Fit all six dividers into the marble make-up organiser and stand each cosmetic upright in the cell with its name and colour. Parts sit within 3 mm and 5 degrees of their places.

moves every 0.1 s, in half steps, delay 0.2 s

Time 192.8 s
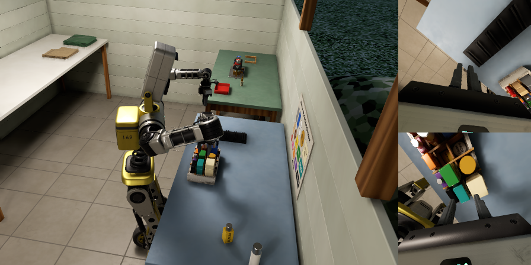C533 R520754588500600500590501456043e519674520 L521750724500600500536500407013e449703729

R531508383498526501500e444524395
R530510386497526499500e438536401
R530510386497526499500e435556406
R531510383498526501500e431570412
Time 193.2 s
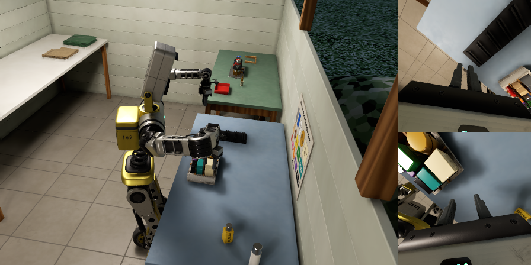C533 R527756563500600501579501439043e507680496 L521750724500600500536500407013e449703729

R531510381498526501500e427568426
R531510381497526499500e427554443
R531510383497526499500
R533508383498526501500
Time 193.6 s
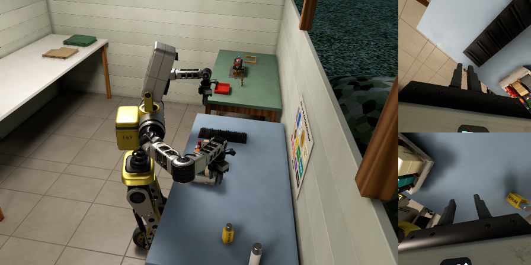C533 R533758537500600501565501424043e491694480 L521750724500600500536500407013e449703729

R533508383498526501500
R531510383497526499500
R531510383497526499500
R529516390498524501500
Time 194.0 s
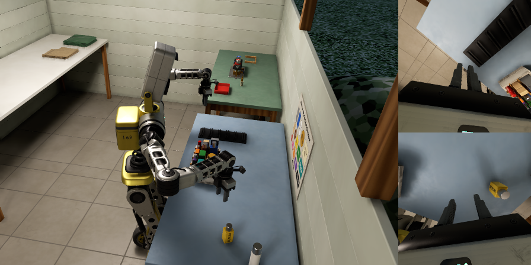C533 R540760512500600501549501413043e479702474 L521750724500600500536500407013e449703729

R525522402498520501500
R520522430497514499500
R515518457499510498500
R507512478
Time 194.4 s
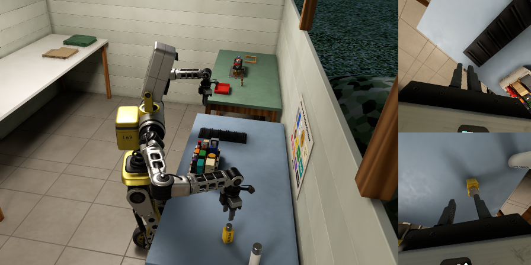C533 R545764492499600500536501407043e476704473 L521750724500600500536500407013e449703729

R503504490
hold
R500500500498502501500
hold
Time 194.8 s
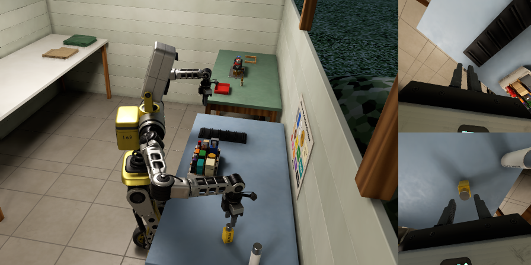C533 R546766488500600500534501406043e476704473 L521750724500600500536500407013e449703729

R500500500500500500500
R500500500
hold
hold
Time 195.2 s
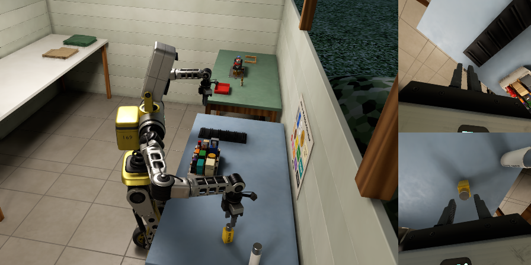C533 R546766488500600500533500406043e476704473 L521750724500600500536500407013e449703729

R501508502
R500518500500502500500
R498534501500504500500
R498548501499504498500
R500544500
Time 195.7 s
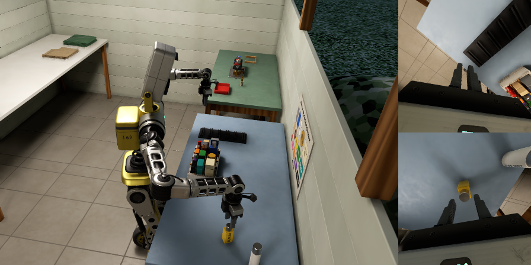C533 R546770489500600500531500405043e476705473 L521750724500600500536500407013e449703729

R500530500
R500516500
hold
hold
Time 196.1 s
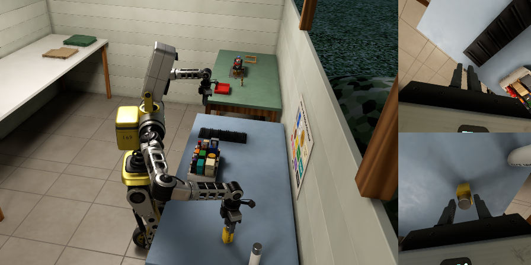C533 R546777489500600500531500405043e477705473 L521750724500600500536500407013e449703729

R500500500500500500470
hold
hold
hold
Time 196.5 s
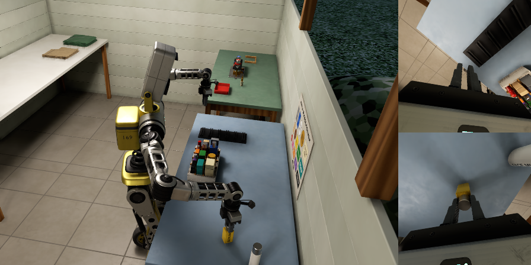C533 R546777489500600500531500405026e477705473 L521750724500600500536500407013e449703729

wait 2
R500486500
R503472508
R513464542500492500500
R526462582500482500500
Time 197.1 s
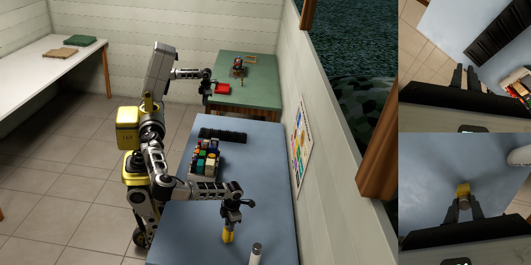C533 R546774489500600500531500405026e477705473 L521750724500600500536500407013e449703729

R531464608500476500500
R529466619500474500500
R523468621501474502500
R518466619503474501500
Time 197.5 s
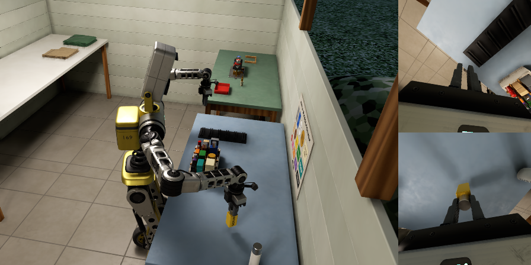C533 R552766511500600499546499411026e488700478 L521750724500600500536500407013e449703729

R513466616502474499500
R507466616502474499500e560468549
R499466617500474500500e557464554
R494464616500474500500e554468557
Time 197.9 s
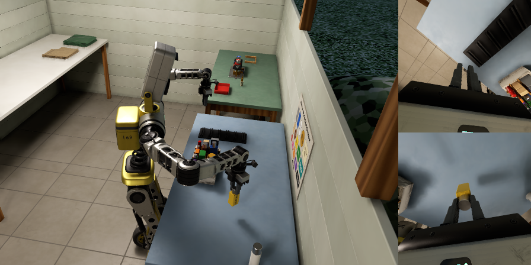C533 R554759537500600500563500422026e503694487 L521750724500600500536500407013e449703729

R487466615500472500500e551472563
R483466614502472499500e546470566
R476464614502474499500
R471464612500474500500
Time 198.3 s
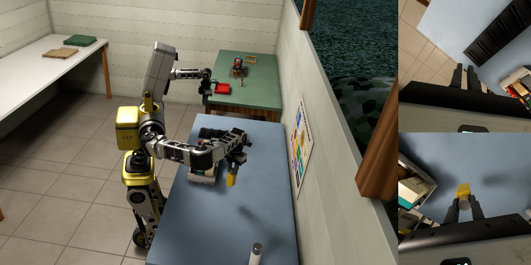C533 R552752562500600500577500437026e514687501 L521750724500600500536500407013e449703729

R464466610501474502500
R458468610503474501500
R451474608502474499500
R446482606500474500500
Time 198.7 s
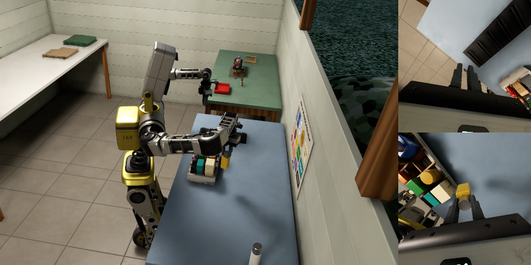C533 R544744587499600500588501453026e522682518 L521750724500600500536500407013e449703729

R441488603500474500500e515482590
R438494600500474500500e508484590
R437496592502476499500e504490585
R439500581503478501500e501496576
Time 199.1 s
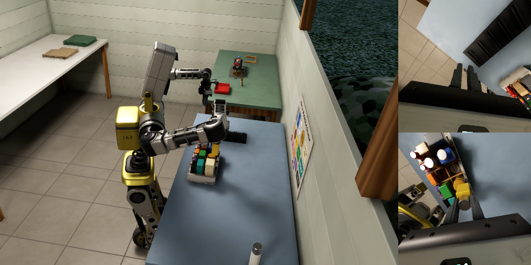C533 R531741609500600499596500472026e525678538 L521750724500600500536500407013e449703729

R455500558501484502500
R472500535500492500500
R487498517502496499500
R496498508
